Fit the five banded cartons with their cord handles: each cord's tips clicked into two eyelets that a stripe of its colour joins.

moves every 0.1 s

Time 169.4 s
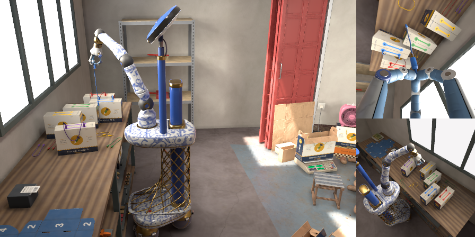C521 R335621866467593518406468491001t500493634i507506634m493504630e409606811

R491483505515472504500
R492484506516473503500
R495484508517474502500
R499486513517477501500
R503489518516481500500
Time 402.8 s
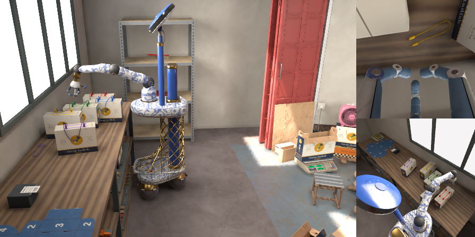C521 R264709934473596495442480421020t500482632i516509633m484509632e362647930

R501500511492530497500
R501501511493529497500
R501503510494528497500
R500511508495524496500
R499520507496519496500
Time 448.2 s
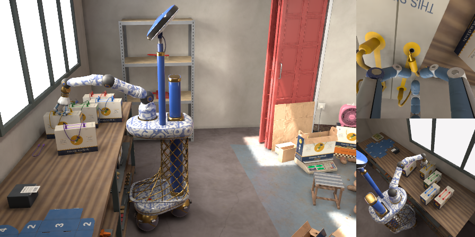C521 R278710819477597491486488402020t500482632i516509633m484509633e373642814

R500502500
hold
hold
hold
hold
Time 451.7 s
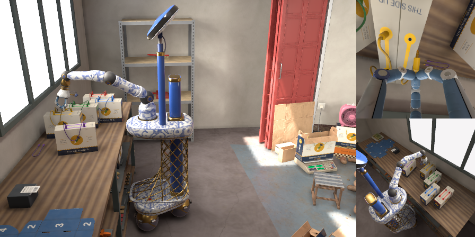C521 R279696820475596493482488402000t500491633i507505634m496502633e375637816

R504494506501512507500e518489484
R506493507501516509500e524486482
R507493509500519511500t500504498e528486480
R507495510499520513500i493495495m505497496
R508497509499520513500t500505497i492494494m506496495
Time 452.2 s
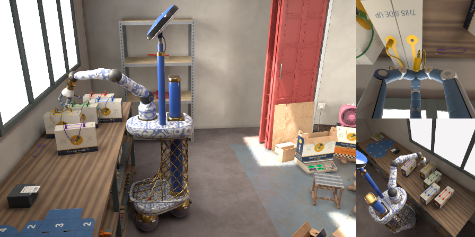C521 R281692824455589503455481413000t500491633i507505634m496502633e388630806

R507499508499517511500i491494493m506496494
R505500507499513509500t500506496m507496494
R503501505499509506500m506496494
R502501502499505504500t500504498i494495495m504498496
R500500501500503502500t500503498i494496496m504498497
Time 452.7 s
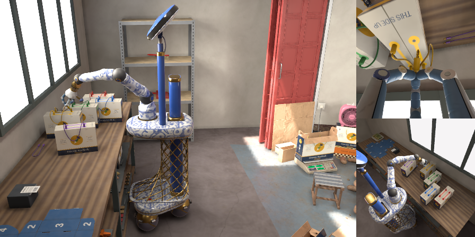C521 R283692827445583511443472423000t500491633i507505634m496502633e396628801

hold
R500500500
hold
hold
hold
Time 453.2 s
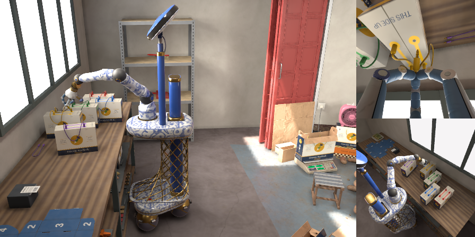C521 R283692827445583511442472423000t500491633i507505634m496502633e396628800

hold
R500504501
R500508502
R499512503
R499515504
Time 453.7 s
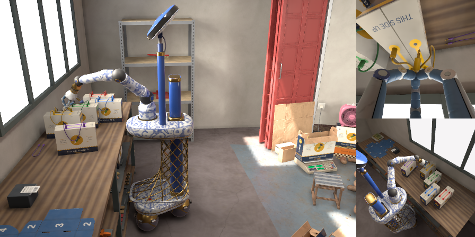C521 R283696828445583511442472423000t500491633i507505634m496502633e395629800

R498514504e495504500
R497510503e495504499
R496507502e495504500
R495505501e495504501
R496503501e496503501
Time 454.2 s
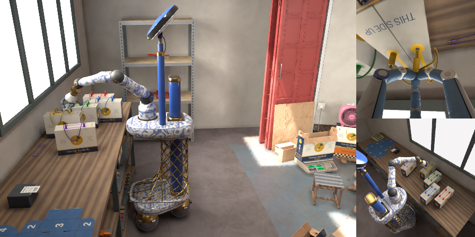C521 R281701829445583511442472423000t500491633i507505634m496502633e392631800

R498502501e498502500
R501501500e501500499
R504499498e504497499
R507498498e506496498
R509499498e508496498
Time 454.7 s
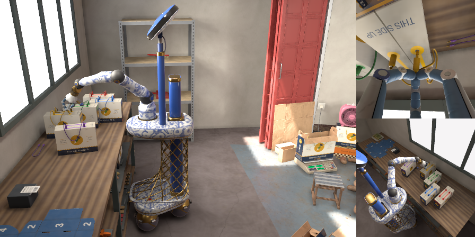C521 R283701829445583511442472423000t500491633i507505634m496502633e393631800

R509500497e508496498
R509499497e507496498
R507500497t500504498i493495495m505497496e507497498
R506500498t500505497m505497495e505498498
Ri492494494m506497495e503499499
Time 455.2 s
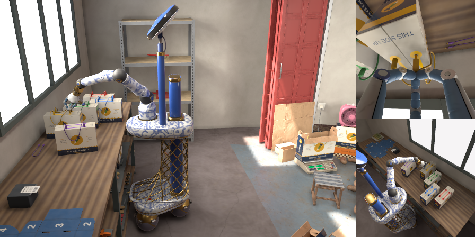C521 R287700828445583511442472423000t500491633i507505634m496502633e397628799

Ri491494493m507496494
Rt500506496
Ri490493492m508496493
hold
R500502500t500508495i488492491m509495492
R500504500t500512492i483489485m514492486
R500507500t500514490i481488482m517490483
R500511500
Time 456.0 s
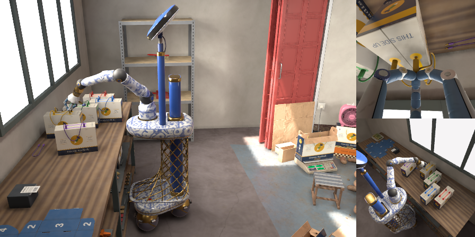C521 R287702828445582511442472423000t500493632i507506634m497503633e397628799

R500513500
R500514499
R499515499
hold
hold
hold
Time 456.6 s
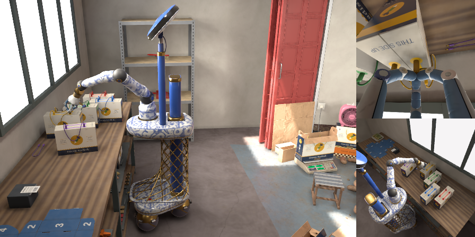C521 R287704828444582511442472423000t500493632i507506633m497503633e397629799

hold
R499505500500499500500t500510492i484488485m514491485
R500501500t500500497i495495493m502497494
R500501501t500489500i508502498m489506499
R500501501t500484503i513506500m484509501
R500498501t500483504i515506501m483510502e500502497
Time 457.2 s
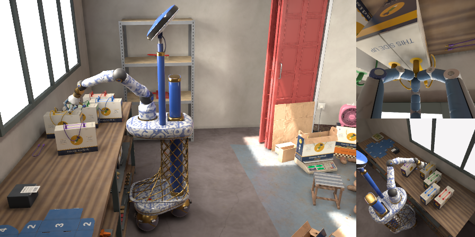C521 R287704828444582511443472423012t500484632i511508631m490506631e397628800

R500495500t500492501i512505501m490506501
R500490499t500498499i504502500m496502500
R500483500
R500478501497501500500t500501500i498499501
R500478501495501500500
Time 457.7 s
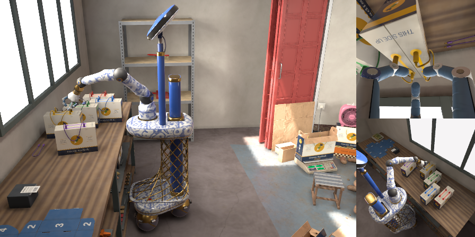C521 R287697827444582510443470424031t500476633i521512632m480512632e399626800

R500483501493501500500
R500488501490500501500
R500491501489500500500
R500492501490501500500
R499493500492501500500
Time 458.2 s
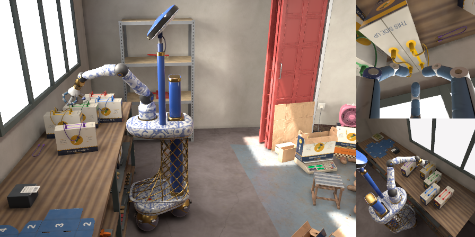C521 R287690828444583497442458431030t500477633i520511633m480512632e399620808

R500495500494500500500e498497506
hold
R500499501499500500500
R500500500
hold
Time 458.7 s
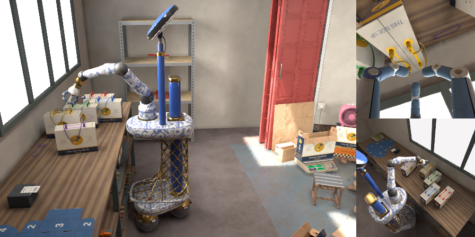C521 R287689828444582492442454433030t500477633i520511633m480512632e399620810

Rm500500501
Rt500493505i506504505m494503506
Rt500479513i522513514m479512515
Rt500458515i537521515m464521515
Rt500454509i543525508m457525508
Rt500463501i530517501m470517501
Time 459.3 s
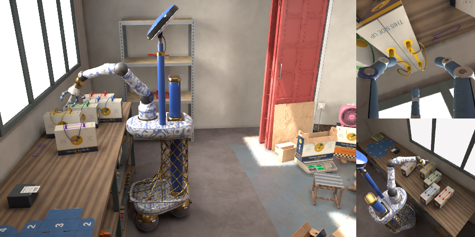C521 R287689828444582492442454433106t500439649i553530649m448530649e399620810

Rt500479497i518511497m481511497
Rt500491498
Rm496502499
Rt500499500
Ri501500500
R501499500t500505500i497498500m503499500
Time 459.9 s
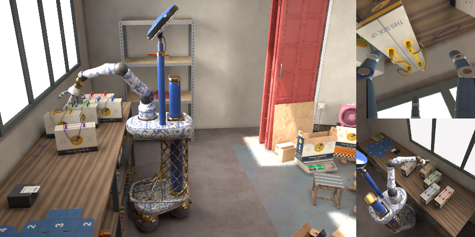C521 R287689828444582492442454433142t500418646i571541646m429541647e399620810

R504499502500501498500t500512500i492495500m508496500
R508498504500501496500t500512500i489494500m510494500
R514496507500501494500t500510500i490494500m510494500
R520494510501501491500t500507500i490494500m510494500
R528492514501502488500t500505500i490494500m510494500
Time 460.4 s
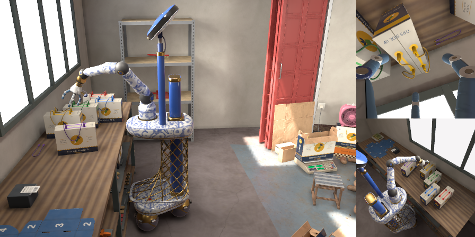C521 R293687831451587493436460434118t500433647i558533647m442534647e400618811

R533491516501503485500t500505500i490494500m510494500e506496502
R536490518502503484500t500505500i490494500m510494500e504498501
R535491518502502484500t500507500i490494500m510494500e503497503
R531492515502502486500t500508500i490494500m510494500e501497503
R525493512502502488500t500508500i490494500m510494500
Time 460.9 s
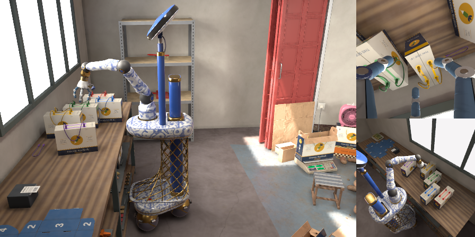C521 R312682840476597497425480437089t500442647i543525647m456525647e403616812

R517495508501501492500t500509500i490494500m510494500
R510497505501501495500t500509500i489494500m511494500
R504499503t500509500i489494500m511494500
R501500501t500511500i489494500m511494500
R500500500500500499500t500512500i489494500m511494500
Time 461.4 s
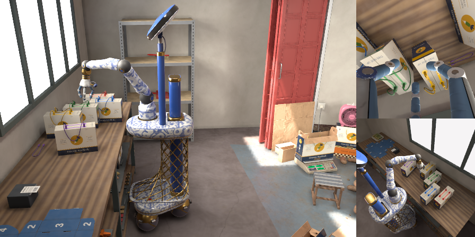C521 R318681842484599499423487438057t500456647i528516647m472516647e404615813

Rt500512500i489494500m511494500
R500500500t500513500i495497500m505497500
Rt500513500i495497500m505497500
Rt500513500m504498500
Rt500502499i495497498m506497498 B500502500
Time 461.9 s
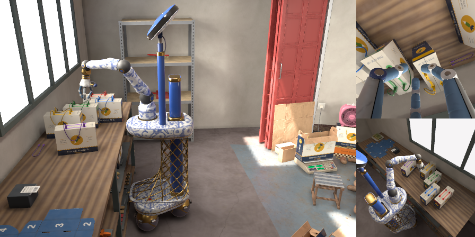C521 R318681842484599499423487438028t500476647i518510647m482511647e403615813

Rt500508496i487492494m514492494 B500506500
Rt500501500i499499500m501499500 B500511500
Rt500509498i494496497m507496497 B500516500
Rt500512496i489494494m511494493 B500520500
Rt500500501i505503502m495503502 B500525501
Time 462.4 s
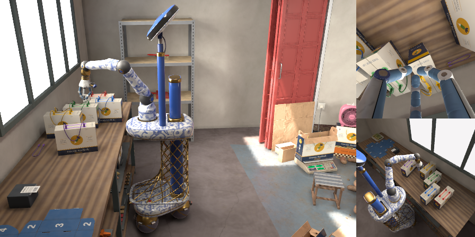C521 R318681835484599499423487438006t500485644i509505643m492505643e404615806

B500529501
B499533500
B499536500
B500539501
B500542501
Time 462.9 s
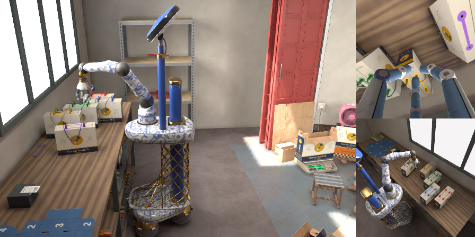C521 R319681816484599499423487438022t500481646i516509646m484509647e405615787

B500545500
B499548500
B499550501
B500550501
B500551501
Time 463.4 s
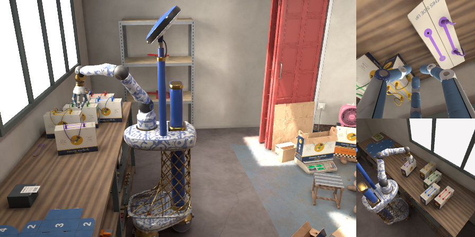C521 R321681789484599499423487438022t500481647i516509647m484509647e406615761

B500552501
B499552501
B499552500
B500551500
B500549501
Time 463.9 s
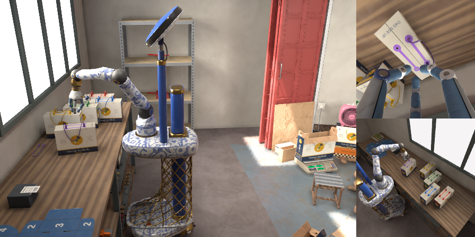C521 R323681761484599499423487437022t500481647i516509647m484509647e408615732

B500548501
B499546500
B499543500
B500541501
B500537501
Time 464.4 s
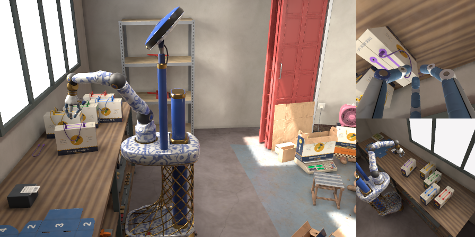C521 R324681736484599499423487437022t500481647i516509647m484509647e410615707

B500534501
B500530500
B500526500
B500522500
B500518500
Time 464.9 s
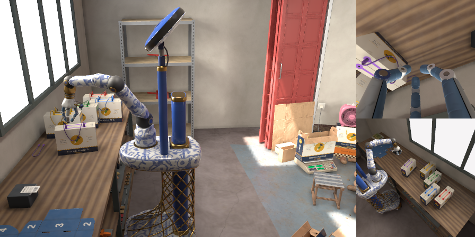C521 R325681719484599499423487437022t500481647i516509647m484509647e411615691

B499513500
B499508501
hold
hold
hold
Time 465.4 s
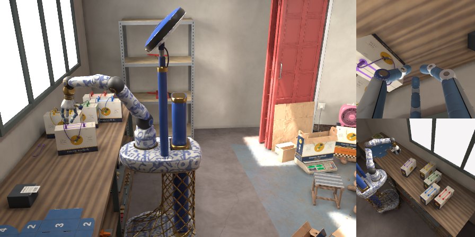C521 R326681716484599499423487437022t500481647i516509647m484509647e411615687

hold
hold
R495502502500503501500t500505500i496498500m505497500
R490506504500506502500
R481510506500511503500t500505500i496498500
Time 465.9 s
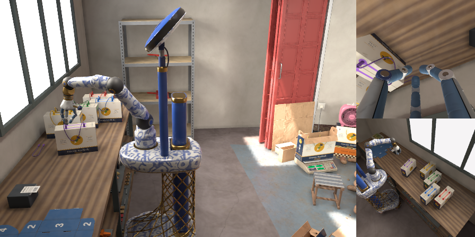C521 R324682716483599500421486440016t500484647i514508647m487508647e410616687

R472514509500516505500t500505500i495498500m505497500
R463520512500521508500t500505500i496498500m505497500
R456524514499525510500t500505500i495497500m505497500e470528490
R452525516498527512500t500505500i495497500m505497500
R450526517497528513500t500505500i495497500m505497500
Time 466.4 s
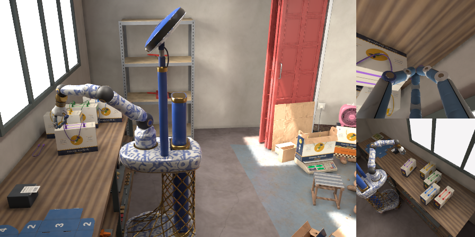C521 R302694723470595508407473476002t500491647i508505647m493504647e394629684

R451527517496528514500t500505500i495497500m504498499
R451527516495528515500t500505498i494496497m507496496
R450527516494527516500t500506497i493496496m508495495e472537502
R450527517493526517500t500505497i494496496m507496496e473539505
R451527517492526518500t500506497i493496496m507496496e476538509
